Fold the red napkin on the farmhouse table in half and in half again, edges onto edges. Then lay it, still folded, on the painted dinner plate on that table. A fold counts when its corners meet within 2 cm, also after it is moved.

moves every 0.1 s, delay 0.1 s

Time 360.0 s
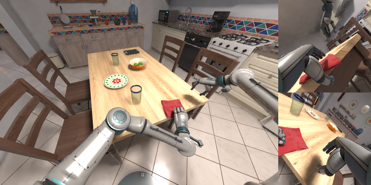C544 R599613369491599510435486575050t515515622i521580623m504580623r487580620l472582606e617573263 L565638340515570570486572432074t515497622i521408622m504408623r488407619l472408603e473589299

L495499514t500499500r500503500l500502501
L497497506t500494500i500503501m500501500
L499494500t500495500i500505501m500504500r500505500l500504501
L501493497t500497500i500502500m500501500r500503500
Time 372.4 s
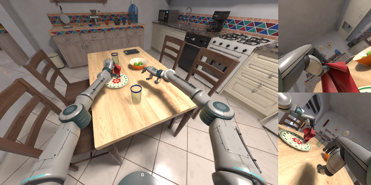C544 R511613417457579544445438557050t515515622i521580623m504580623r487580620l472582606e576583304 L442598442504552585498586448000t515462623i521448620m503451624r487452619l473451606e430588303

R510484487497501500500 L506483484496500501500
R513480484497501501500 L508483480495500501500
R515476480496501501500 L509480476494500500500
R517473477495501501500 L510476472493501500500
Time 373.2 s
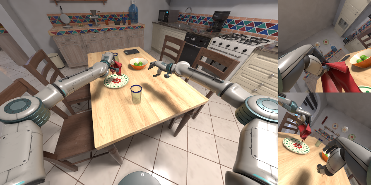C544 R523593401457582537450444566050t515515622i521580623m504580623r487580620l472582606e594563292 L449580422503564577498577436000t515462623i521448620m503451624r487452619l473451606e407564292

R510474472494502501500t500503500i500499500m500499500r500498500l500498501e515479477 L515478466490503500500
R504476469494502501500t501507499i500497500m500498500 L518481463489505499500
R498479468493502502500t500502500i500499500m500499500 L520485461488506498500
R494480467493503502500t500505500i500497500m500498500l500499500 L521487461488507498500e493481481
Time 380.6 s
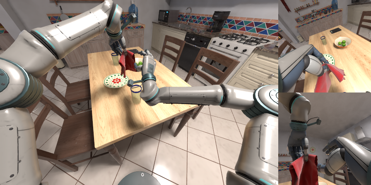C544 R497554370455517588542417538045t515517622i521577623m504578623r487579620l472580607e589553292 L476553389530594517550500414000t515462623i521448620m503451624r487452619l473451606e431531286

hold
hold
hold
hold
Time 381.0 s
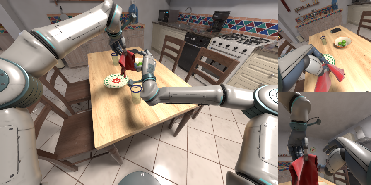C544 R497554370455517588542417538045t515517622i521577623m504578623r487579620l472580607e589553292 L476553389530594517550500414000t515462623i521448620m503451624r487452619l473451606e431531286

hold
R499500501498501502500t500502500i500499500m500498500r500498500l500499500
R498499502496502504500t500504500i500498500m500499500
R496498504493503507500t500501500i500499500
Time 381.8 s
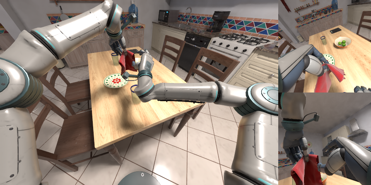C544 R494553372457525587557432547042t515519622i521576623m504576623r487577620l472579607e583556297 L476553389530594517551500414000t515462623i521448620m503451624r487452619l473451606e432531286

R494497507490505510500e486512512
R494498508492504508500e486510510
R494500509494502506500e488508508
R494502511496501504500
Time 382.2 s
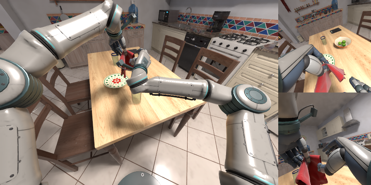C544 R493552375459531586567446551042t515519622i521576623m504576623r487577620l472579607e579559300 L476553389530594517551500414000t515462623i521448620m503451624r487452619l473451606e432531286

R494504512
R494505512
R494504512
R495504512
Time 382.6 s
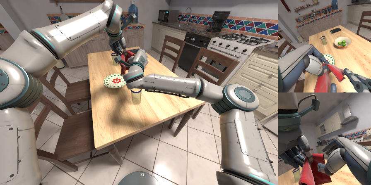C544 R489554381459532585569450552042t515519622i521576623m504576623r487577620l472579607e574561303 L476554389530594517551500414000t515462623i521448620m503451624r487452619l473451606e431531286

R495504511
R496503508
R497502506
hold
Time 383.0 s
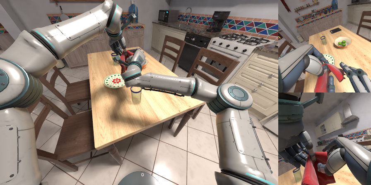C544 R488556385459532585569450552042t515519622i521576623m504576623r487577620l472579607e571561304 L476554389530594517550500414000t515462623i521448620m503451624r487452619l473451606e431531285

hold
R500500500
hold
Rt500504500i500496500m500497500r500496500l500496501
R500500499i500497500m500499500
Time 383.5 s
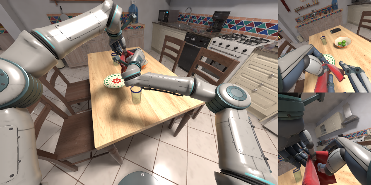C544 R487556386459532585569450552041t515519622i521576623m504575623r487576620l472578607e571561304 L476554389530594517550500414000t515462623i521448620m503451624r487452619l473451606e431531286

R501500498i500495500m500496500r500495500l500493501
Rt500504500i500495500m500495500r500496500
Ri500496500l500497500
Rt500502500m500499500
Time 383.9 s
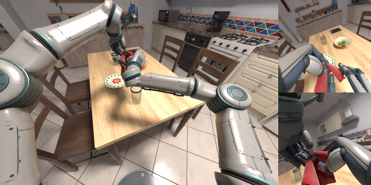C544 R487556385459532585569450552030t515525622i521569623m504570623r487570620l472571608e571561304 L476554389530594517550500414000t515462623i521448620m503451624r487452619l473451606e431531286

Rt500507498i500496499m500499499
Rt500501500i500499500m500499500
Rt500505499i500496500m500498500r500496500l500497500
Rt500498501i500502500m500501500
Rt500504500i500498500m500499500
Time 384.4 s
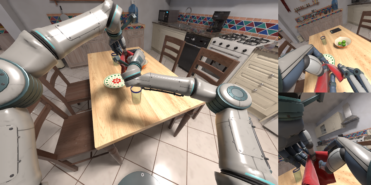C544 R487556385459532585569450552025t515528621i521567623m504569623r487569620l472571608e571561304 L476554389530594517550500414000t515462623i521448620m503451624r487452619l473451606e431531286

Rt500501501m500497500
Rt500502500i500497500m500499500
Ri500499500m500498500
Rt500504499i500497500r500497500l500496500
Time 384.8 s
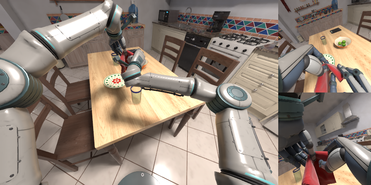C544 R487556385459532585569450552021t515530622i521565623m504567623r487566620l472568608e571561304 L476554389530594517550500414000t515462623i521448620m503451624r487452619l473451606e431531286

Rt501508498i500495499
Rt501511497i500493499m500498500r500495500l500495500
Rt501509497m500497499r500496500l500496500
Rt500506498i500497499
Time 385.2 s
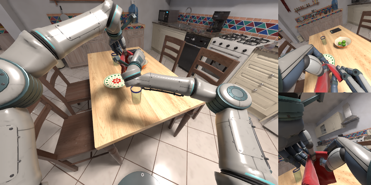C544 R487556385459532585569450552007t516540619i521558622m504565622r487561620l472563608e571561304 L476554389530594517550500414000t515462623i521448620m503451624r487452619l473451606e431531286

Rt500504499i500497499m500496499r500497500l501497500
Ri500497499r500497500
Rl500498500
hold
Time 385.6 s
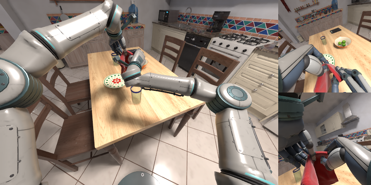C544 R487556385459532585569450552002t516542619i521557621m504561621r487557620l472559608e571561304 L476554389530594517550500414000t515462623i521448620m503451624r487452619l473451606e431531286

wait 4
Rt501508497i499495499m500498500
Rt501510496i499493498m500497499
Rt501511495
Rt501512495i500490497m500496499r500498500l500498500
hold
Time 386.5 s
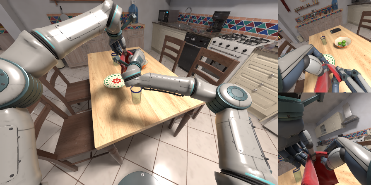C544 R487556385459532585569450552000t516543619i520558622m504559621r487557620l472559608e571561304 L476554389530594517550500414000t515462623i521448620m503451624r487452619l473451606e431531286

hold
Rt501513495i499489497m500496499r500498500l501498500
hold
Rt501513494 Ll501501500
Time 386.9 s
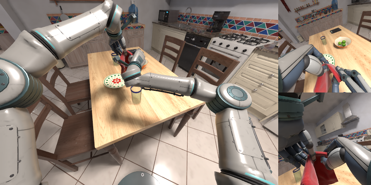C544 R487556385459532585569450552000t516543619i520558622m504559622r487554620l473556607e571561304 L476554389530594517550500414000t515462623i521448620m503451624r487452619l473451606e431531286

Ri500488496m501495498r500499500l500499500 L500500502t501489495i500503499m501501498r500497500l500497501
L499500503t500495497i500498500m500496499r500493501l498494502
Rt501513494 L498500503t500506499i500489503m500488501r500484500l499486502
L498500502t500501500i500494502m500492500r500493500l500492501
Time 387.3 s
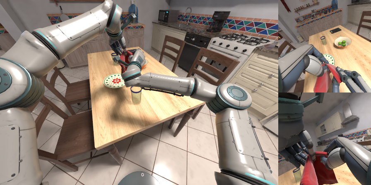C544 R487556385459532585569450552000t517544619i521558622m504558622r488554620l472556607e571561304 L476554390530594517550500414001t515462622i521445621m504446623r487445620l471444607e432532286

Rt501513494 L498500502t500511500i500487502m500486500r500491500l500487501
L499500502t500504500i500496501m500494499r500496500l501495500
L499500503t500510500i500491501m500490500r500493499l500490500
L499500503t500504500i500497500m500497500r500494499l501496500
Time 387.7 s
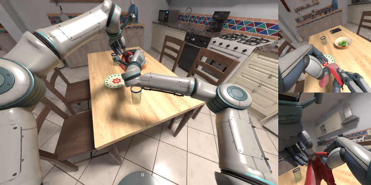C544 R487556385459532585569450552000t517544619i521558622m504558622r488554620l472555607e571561304 L475554391530594517550500414020t515470622i521434623m504434623r487436620l472433608e432532287

L499500502t500508500i500493500m500493500r500491500l500492500
L498500501t500503500i500497500m500497500r500495500l500497500
L496497500t500509500i500491500m500491500r500490500l500491499
L494492499r500493500
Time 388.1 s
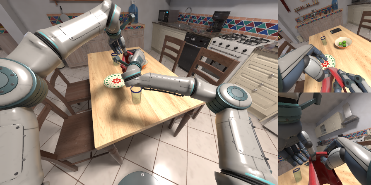C544 R487556385459532585569450552000t517544619i521558622m504558622r488554620l472555607e571561304 L475553392530594517550500414032t515476622i521429623m504429623r487429619l472427608e433533287

L490486498
R500499500 L487483496
L485482495
R500499500499499499500 L485482494501500499500
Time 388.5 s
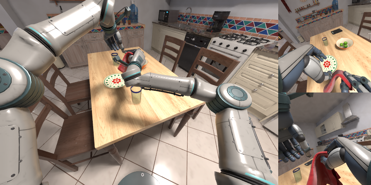C544 R487556385459532585569450552000t517544619i521558622m504558622r488554620l472555607e571561304 L469546391530594518551500414045t515482622i521422623m504422623r487422619l472420607e431531285

R502498501498497496500 L485488491502499497500
R505497502496495493500 L485496488504498495500
R507497503494493490500 L484501485506498492500
R507495503493492488500 L485505483507498491500
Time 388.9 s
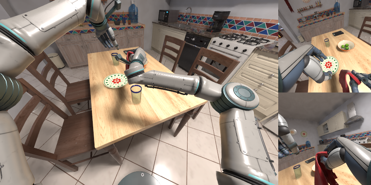C544 R489555386457541580560447560000t517544619i521558622m504558622r488554620l472555607e575558301 L463543386536590524553501415045t515482622i521422623m504422623r487422619l472420607e419530279

R508495504493491488500 L485507481507498490500
R508495504493491488500 L486507481507498490500
R508494504493491488500 L486508482507497490500
R507494504493491488500 L486508482507497491500
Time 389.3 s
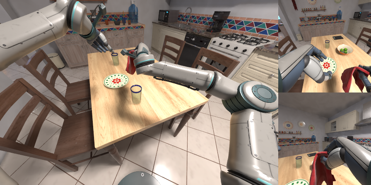C544 R492554388456557569541445572000t517544619i521558622m504558622r488553620l472555607e580553297 L457546378548580535556503417045t515482622i521422623m504422623r487422619l472420607e402534269

R507495504493490488500 L486508482507498491500
R508495504493490488500 L486508482507498490500
R507495504493491488500 L486508483507498490500
R507495504493492488500e498496499 L488509484507498490500
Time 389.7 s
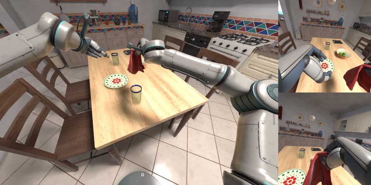C544 R496552389459572556521448583000t517544619i521558622m504558622r488553620l472555607e582550295 L451549371557568546560504420045t515482622i521422623m504422623r487422619l472420607e389542260

R506495504493491487500 L495511486507497490500
R506495505493491487500 L504512489506497491500
R506495504494491488500 L512513492506498491500
R506496504493491488500 L517515493507498490500
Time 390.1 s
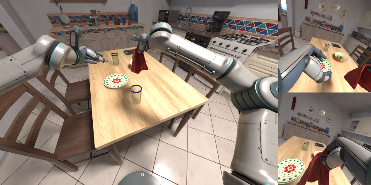C544 R499551390467584542500455589000t517544619i521558622m504558622r488553620l472555607e580548295 L452554366564554555563503423045t515482622i521422623m504422623r487422619l472420607e383550255

R505496504493491488500 L520516494507497490500
R504496504494491488500 L519516495507497490500
R505496504494491488500 L520516494507498490500
R505497504493491487500 L520515494507498490500
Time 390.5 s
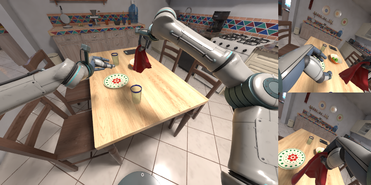C544 R501550391477592530483465592000t517543619i521558622m504558622r488553620l472555607e575546296 L460559364568540562566502425045t515482622i521422623m504422623r487422619l472420607e382552256

R504497504493492488500 L519515495507497491500
R503497504494492489500 L518514495507497491500
R503498503496494491500 L514510496505499493500
R502498502497496494500 L510507497504499495500
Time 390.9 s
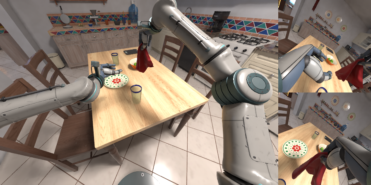C544 R503549393491598518465480592000t517543619i521558622m504558622r488553620l472555607e563544299 L469565361570523567569500428045t515482622i521422623m504422623r487422619l472420607e383554261

R501498500498498497500 L504503499502499497500
L501501500
R501500500 L500500500
hold
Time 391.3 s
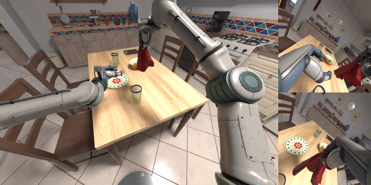C544 R504548393493599516463483591000t517543619i521558622m504558622r488553620l472555607e561544299 L470566361570520568570500428045t515482622i521422623m504422623r487422619l472420607e384555262

hold
hold
hold
hold
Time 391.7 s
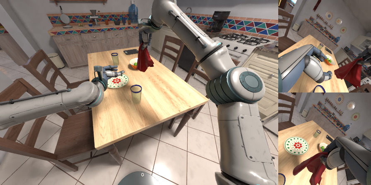C544 R504549393494599516463483591000t517543619i521558622m504558622r488553620l472555607e561544299 L470566361570520568570500428045t515482622i521422623m504422623r487422619l472420607e384555262

hold
hold
hold
hold
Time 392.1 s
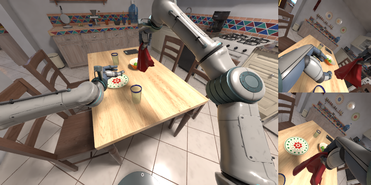C544 R504549393493599516463483591000t517543619i521558622m504558622r488553620l472555607e561544299 L470566361570520568570500428045t515482622i521422623m504422623r487422619l472420607e384555262

hold
hold
hold
hold
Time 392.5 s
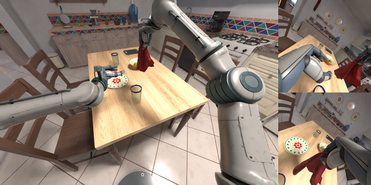C544 R504549393493599516463483591000t517543619i521558622m504558622r488553620l472555607e561544299 L470566361570520568570500428045t515482622i521422623m504422623r487422619l472420607e384555262

hold
hold
hold
hold
hold
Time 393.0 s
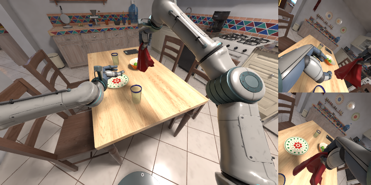C544 R504549393493599516463483591000t517543619i521558622m504558622r488553620l472555607e561544299 L470566361570520568570500428045t515482622i521422623m504422623r487422619l472420607e384555262

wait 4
R499499499500502500500 L502501501502498500500t500499500i500502500m500502500r500501500l500501500
R498499498500506500500 L506502502505496501500
R497497497500510500500 L510503504507493502500l500501500
R496496496500513500500e494494497 L513504505510490501500t500499500
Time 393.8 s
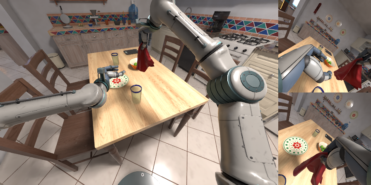C544 R503548392495599516471483594000t517543619i521558622m504558622r488553620l472555607e560542298 L472567362566516574574505433043t515482622i521424623m504424623r487423619l472421607e387552266

R495496495500515500500e492493497 L515505506512488501500l500501500
R495496495500516500500e489492496 L515504506512488502500
R495495495500516500500 L515504506512488502500
R495495495500515500500 L515505506512487501500l501501500
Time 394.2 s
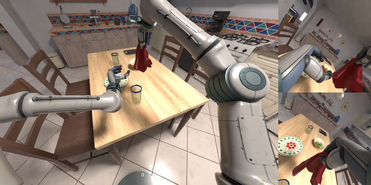C544 R501546390499598517494483598000t517543619i521558622m504558622r488553620l472555607e556539297 L478568365551503586584519449042t515481622i521424623m504424623r487423619l472422607e401545280

R495495495500515500500 L515505506512488501500
R495496495500514500500 L514505506511489501500
R496497496500511500500 L510504505508491501500
R497497497500508499500 L507503503505493500500
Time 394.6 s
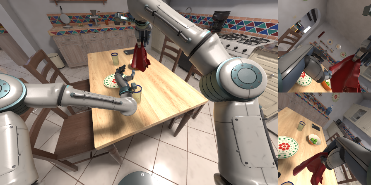C544 R499544388502598517514482598000t517543619i521558622m504558622r488553620l472555607e549535295 L483569368537490592590527467042t515481622i521424623m504424623r487423619l473423607e421541289

L503501501503496500500
hold
hold
hold
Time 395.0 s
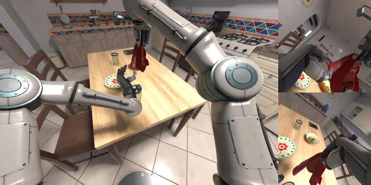C544 R499543388503598517517482597000t517543619i521558622m504558622r488553620l472555607e547535294 L484569368534487593591528471042t515481622i521424623m504424623r487423619l473423607e425540290

hold
hold
hold
hold
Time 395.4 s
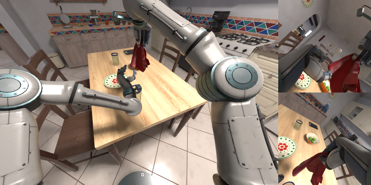C544 R499543388503598517517482597000t517543619i521558622m504558622r488553620l472555607e547535294 L484569368534487593591528470042t515481622i521424623m504424623r487423619l473423607e425540290

hold
hold
hold
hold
